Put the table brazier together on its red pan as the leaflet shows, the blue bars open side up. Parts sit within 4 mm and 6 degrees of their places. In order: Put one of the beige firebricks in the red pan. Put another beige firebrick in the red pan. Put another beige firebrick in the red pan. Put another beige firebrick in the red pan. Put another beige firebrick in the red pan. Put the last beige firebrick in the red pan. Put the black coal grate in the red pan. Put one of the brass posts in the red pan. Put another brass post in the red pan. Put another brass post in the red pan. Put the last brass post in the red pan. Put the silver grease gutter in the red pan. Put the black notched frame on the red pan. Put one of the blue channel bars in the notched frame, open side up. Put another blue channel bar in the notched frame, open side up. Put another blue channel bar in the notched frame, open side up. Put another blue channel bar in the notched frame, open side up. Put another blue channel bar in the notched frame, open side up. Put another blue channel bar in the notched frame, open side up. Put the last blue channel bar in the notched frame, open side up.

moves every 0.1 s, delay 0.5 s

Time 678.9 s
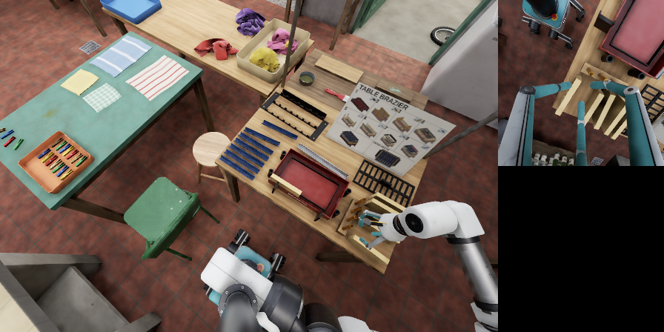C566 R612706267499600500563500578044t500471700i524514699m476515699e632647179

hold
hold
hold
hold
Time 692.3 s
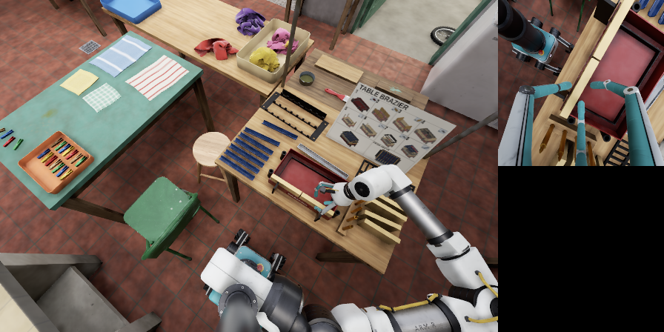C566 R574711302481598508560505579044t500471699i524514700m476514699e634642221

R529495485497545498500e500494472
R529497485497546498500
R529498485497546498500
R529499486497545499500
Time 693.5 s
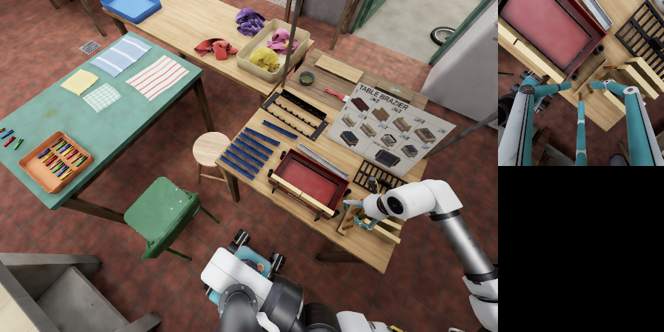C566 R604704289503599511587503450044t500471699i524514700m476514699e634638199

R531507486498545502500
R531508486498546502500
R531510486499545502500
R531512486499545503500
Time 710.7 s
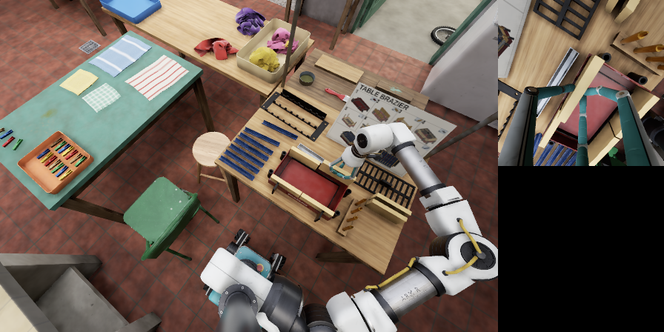C566 R597714335502600502442503418012t500481698i505508696m495508696e623634249

R499512499
R498508499
R498504499
hold
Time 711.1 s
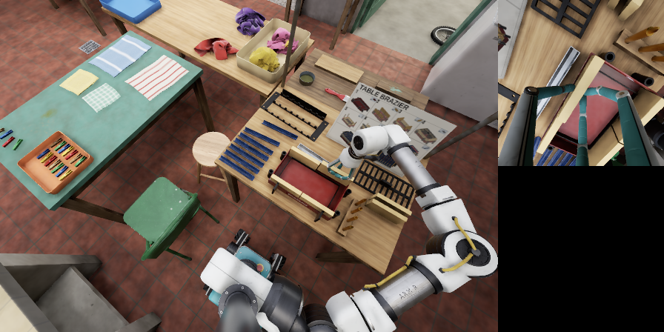C566 R597718336502600502442503418012t500481698i505508696m495508696e623636250

hold
hold
R499498499t500516495i488489494m512489494
Rt500506498i496496498m504496498
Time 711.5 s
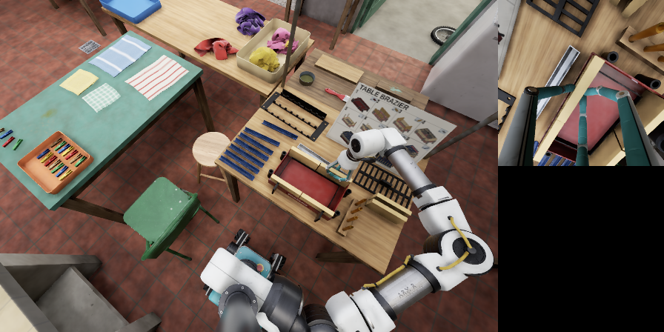C566 R597723336502600502442503418012t500481698i505508696m495508696e623638250

Rt500499500i501500500m499500500
Rt500499500i501501500m499501500
Rt500499500i501501500m499501500
Rt500498500i502501500m498501500
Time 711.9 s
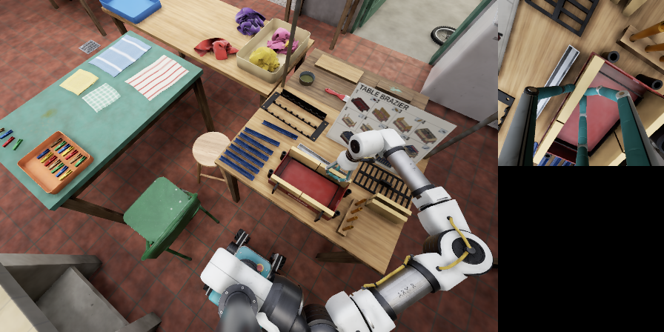C566 R597723336502600502442503418012t500480698i505508696m495508696e623638250

Rt500494500i508503501m492503501
Rt500492501i514505502m486505502
Ri514504502m486504502
Rt500499501
R498498500i505500501m495500501
R498489500
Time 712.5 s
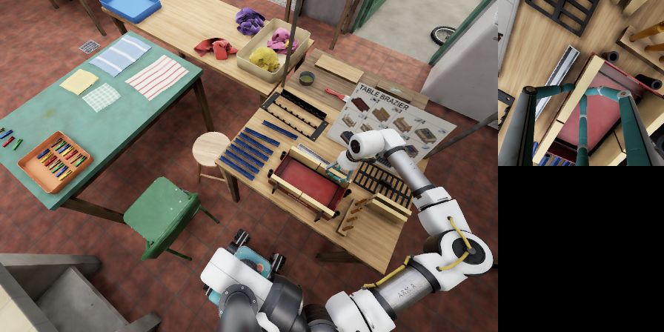C566 R597723336503600502442503418022t500475699i509511697m491511697e623638250

R499478500
R503463497
R510455493
R526462485499500501500e507485480
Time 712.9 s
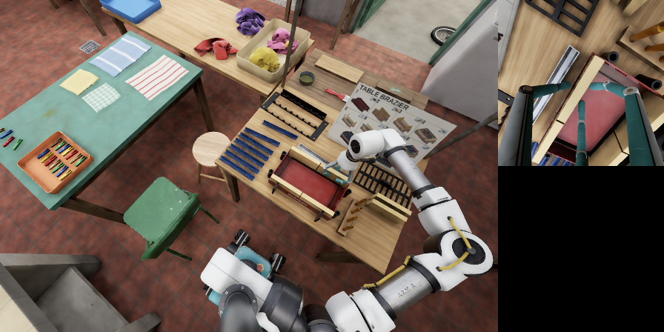C566 R597723336503600502442503418042t500471700i523514699m477514699e623638250

R541476476497500501500
R553491470497500502500
R558500467496500503500
R560505466
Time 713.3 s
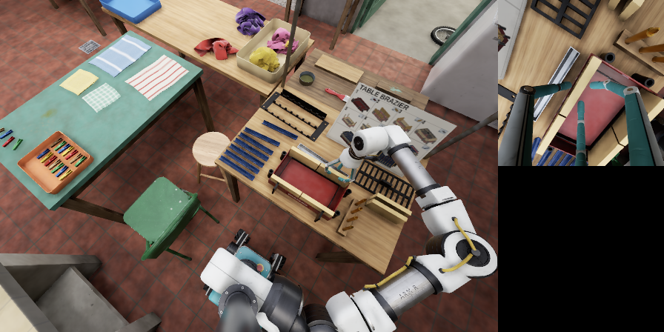C566 R599712335503600502442503418043t500471700i524514699m476514699e624635248

R559508466496500502500
R559510466497500502500
R558511466497500502500
R558513467497500502500e507509477
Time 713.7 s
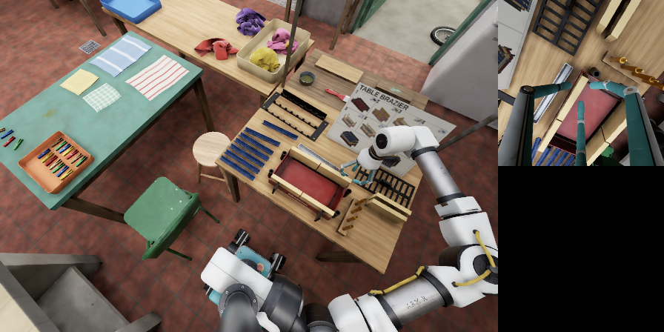C566 R614709327500600500442500418043t500471700i524514699m476514699e628634239

R556514468497500502500e506510483
R551514471497500502500e504509487
R545515474497500501500
R537514479
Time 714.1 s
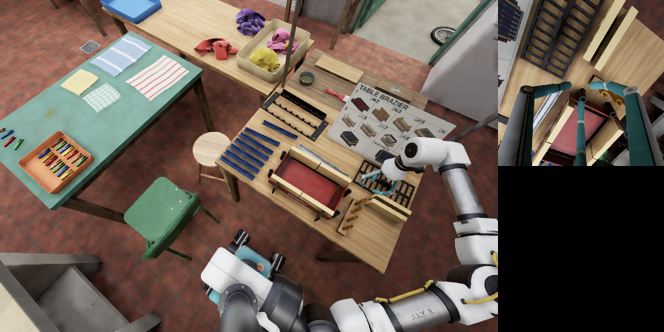C566 R633712316497600496442495418043t500471700i524514699m476514699e632638229

R527513483498500500500
R516509490
hold
hold
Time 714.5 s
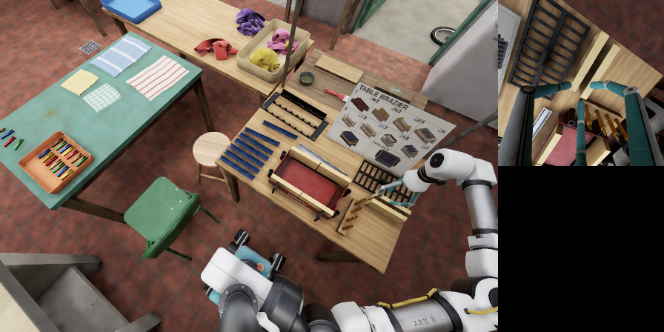C566 R650717306494600493443491419043t500471700i524514699m476514699e633641224

hold
hold
R498505499t500504499i497498499m503498499
R497513499t500511497i488493497m511493497
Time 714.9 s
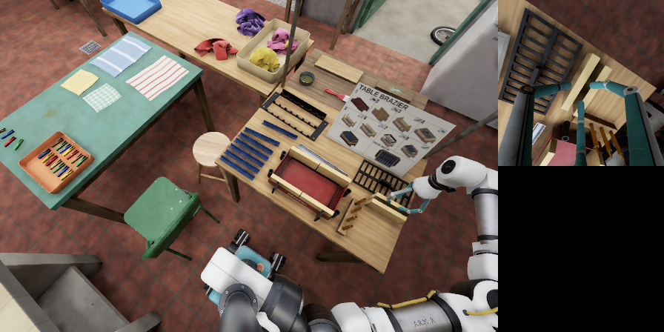C566 R657721302494599491443489419043t500471700i524514699m476514699e633643224

R497521499t500504499i496498499m503498499
R498524500t500498501i503502501m498502501
R498518499
R499510499
Ri501501501
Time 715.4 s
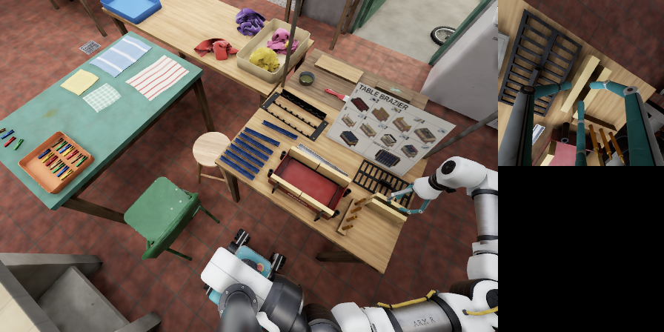C566 R657722302494599491443489419038t500474699i522513699m478513699e633643224

Rm499500501
hold
hold
Rt500506500i495497500m505498500
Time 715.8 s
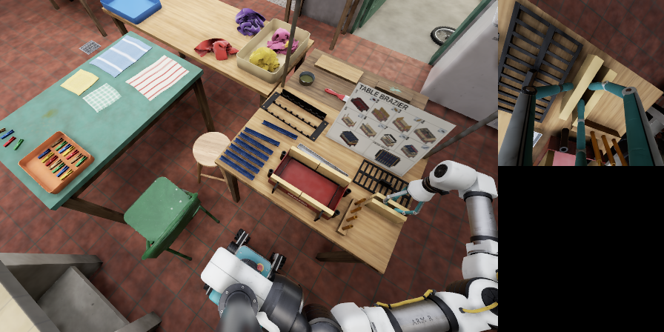C566 R657729302494599491443489419037t500475699i522512699m479512699e634646224

Rt500511500i490495500m510495500
Rt500503499i495497499m505498499
Rt500509496i488493495m512493495
Rt500517493i480488490m521488490
R498498500t500521493i476485489m524485489
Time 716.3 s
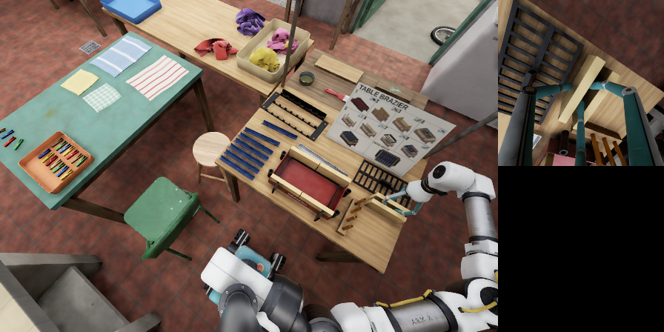C566 R657730302494599491443489419038t500475700i522513700m478512700e634646224

R498492500i481486491m519486491
R498482500t500522493i485486492m516486492
R498466500
R497449500
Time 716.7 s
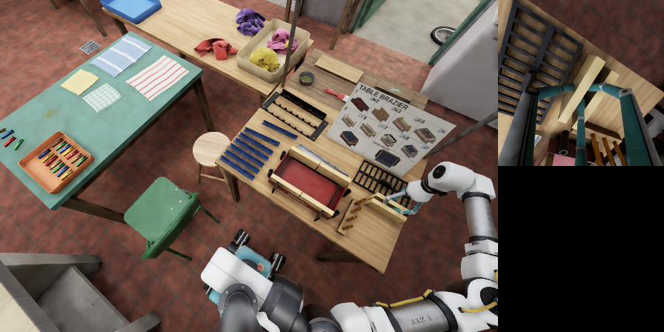C566 R657730302494599491443489419021t500480699i513509698m487509698e634646224

R492437501501496500500
R485432501501490500500
R474434502501482500500
R462440504501473499500e495475499
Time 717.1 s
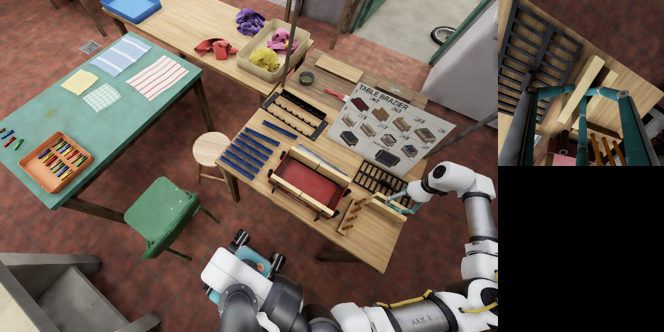C566 R657728302494599491443489419012t500481698i505508695m495508696e633645223

R452450505501465499500e495477499
R446462506502460499500
R443473506502458500500
R442483506502457500500
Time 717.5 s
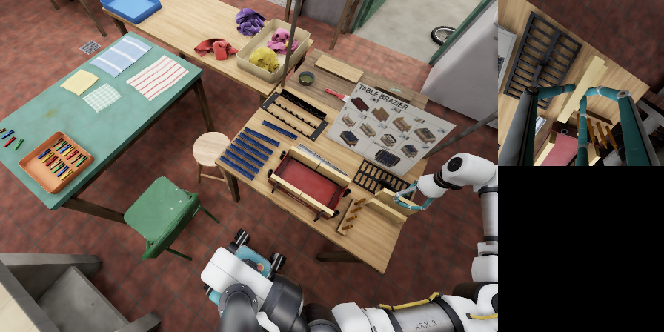C566 R654710302494600492448490415012t500481698i505508695m495508695e632638222

R442490506502457500500
R442496506502457500500
R442502506502457501500
R442507506502457501500e499502508
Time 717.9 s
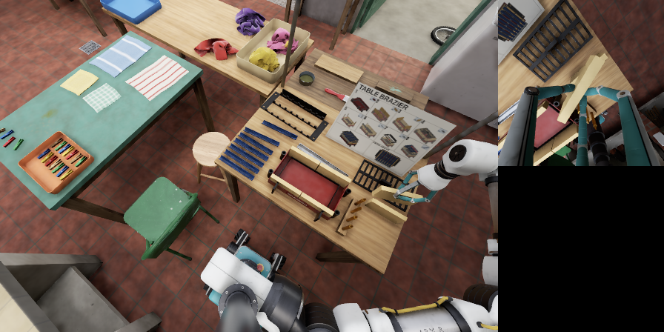C566 R640694304499600492483492402012t500481698i505508695m495508695e631631221

R445513506502458502500e499503509
R448517505501461502500m514486493
R457521504501468502500
R468524503501476501500
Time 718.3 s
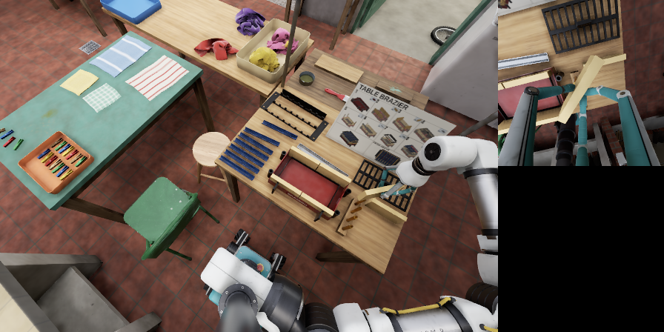C566 R623692307503600495531494405012t500481698i505508695m495508695e631630223

R480520501501485501500
R489512500
hold
R497499500500499500500
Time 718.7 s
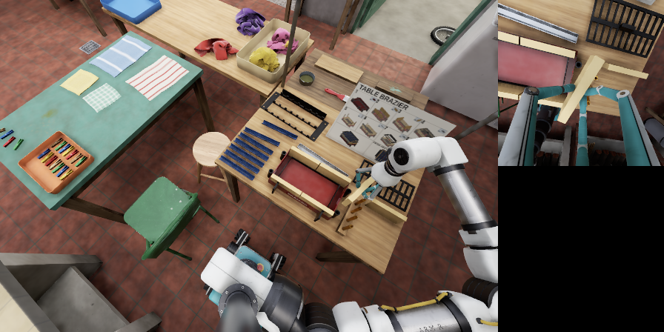C566 R606697309503600498570496429012t500481698i505508695m495508696e631631227

hold
hold
R498500499500500501500
R498503499501500502500
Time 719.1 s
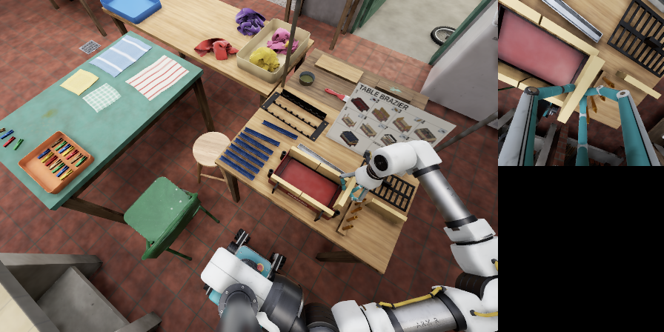C566 R600704310502600499581497442012t500481698i505508695m495508696e631634228

R499507499
R499512499
R499518499
R498523500
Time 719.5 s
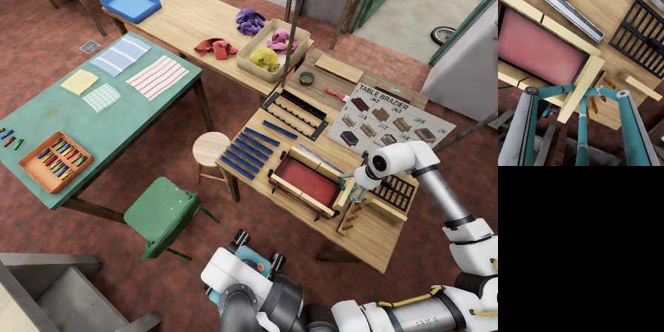C566 R599704310502600499582497442012t500481698i505508695m495508696e631634228

R498524499
R499521499
R500516498
R501513498
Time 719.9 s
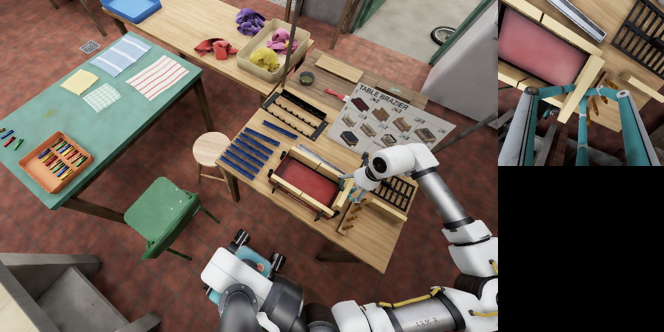C566 R599707310501600499582499442012t500481698i505508695m495508696e632636227

R501512498
R500512499
R498513499i486486493m514485492e501505499
R497512500e501504499
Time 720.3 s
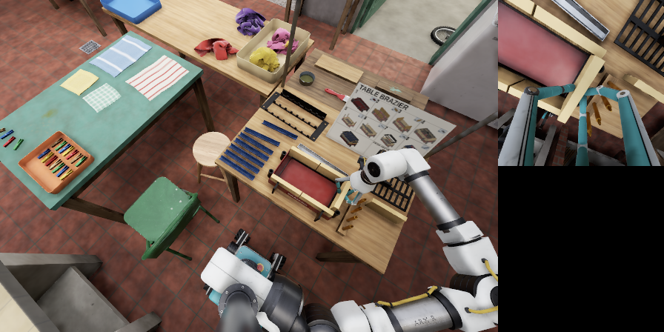C566 R599715309501600499582499442012t500481698i505508695m495508696e632640227

R498508500e500502501
R498503500
hold
hold
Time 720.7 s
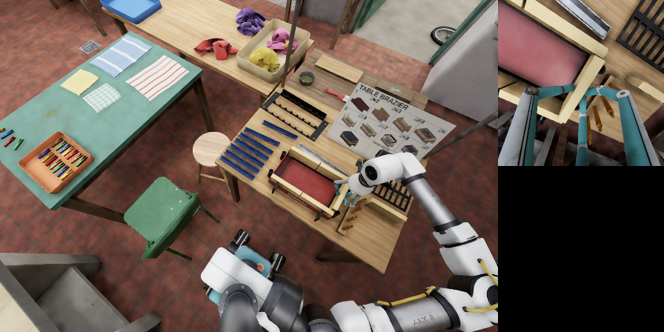C566 R600720309501600500582499442012t500481698i505508695m495508696e633642227

hold
R499499500t500511497i493493497m507492497
Rt500499500i500500501m500500501
Ri501500500m499500500
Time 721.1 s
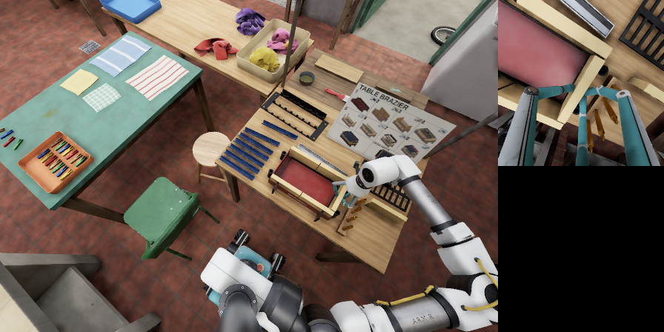C566 R600723309501600500582499442012t500481699i505508696m495508696e632641227

Rt500499500i501501500m499501500
R498499499t500499499i502501499m498501499
Rt500498500i502501500m498501500
Rt500492500i512505501m487505501
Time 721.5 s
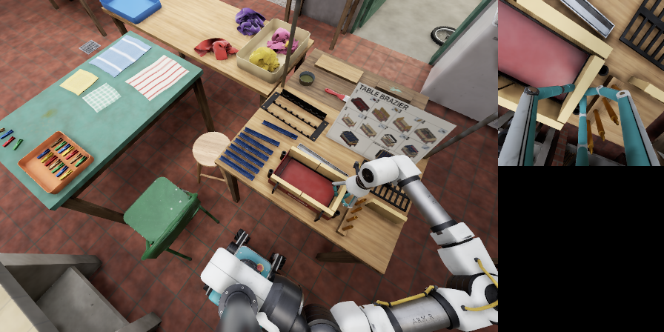C566 R600723309501600500582499442013t500480699i505508696m495508696e632641227

Ri514504503m486505503
Rt500497501i513503503m487504503
Ri507501502
R499493500m497500501
R499483500i502501500m498500500
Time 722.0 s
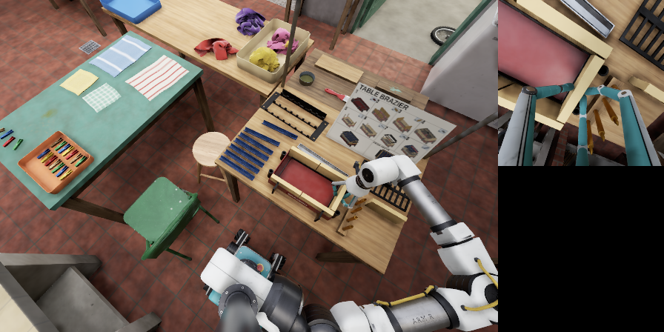C566 R600723309501600500582499442020t500476699i508510696m492510696e633642227

R502470499500503500500
R508457497500508500500
R518455494500517500500
R530462491500528500500
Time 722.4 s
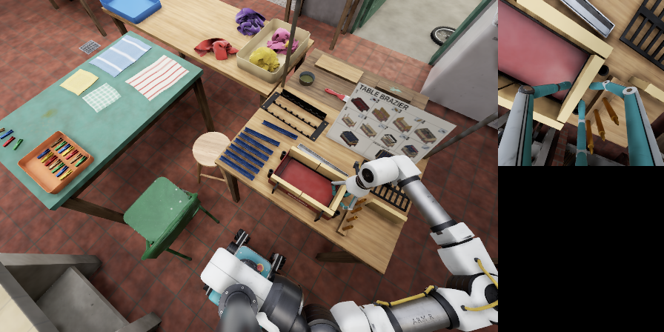C566 R600723309501600500582499442042t500471700i523514699m477515699e633641227

R540475488500536500500
R545486487500540500500e503497475
R547494487500542500500
R547499486500543500500
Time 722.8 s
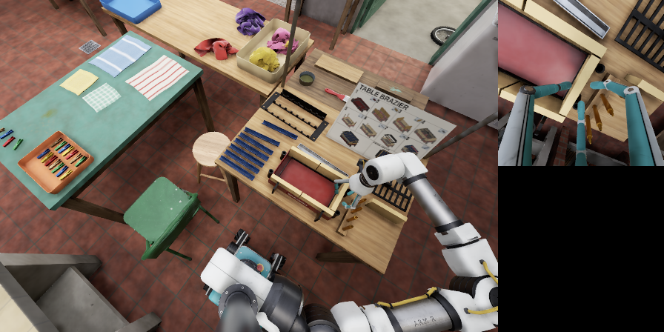C566 R601714308500600500579499438044t500471700i524514699m476514699e632638225

R547504486500543500500
R547507486500543500500
R547511486500543499500
R547514486500543499500
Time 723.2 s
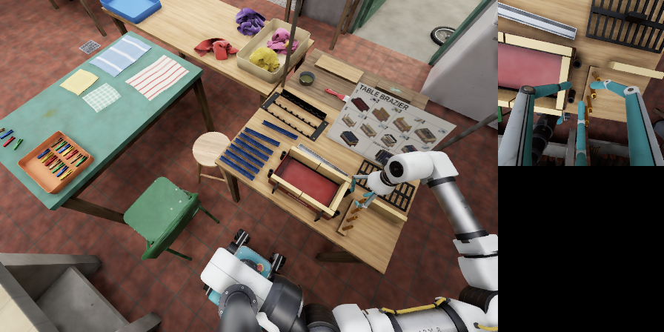C566 R614706305500600500549500413044t500471700i524514699m476515699e633636217

R546518487500542499500
R543522487500539499500e502508490
R536524490500533499500
R526525492500524499500
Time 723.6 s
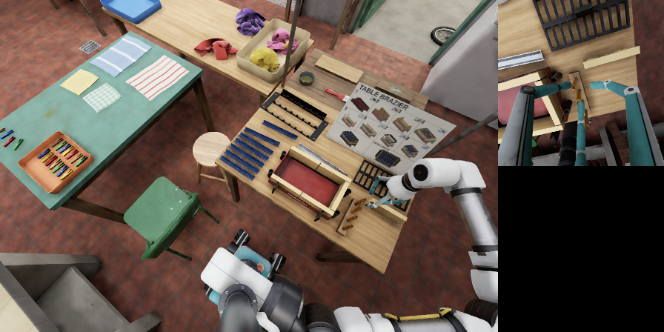C566 R630708301499600500503500400044t500471700i524514699m476515699e634639211

R516521495500516499500
hold
hold
hold
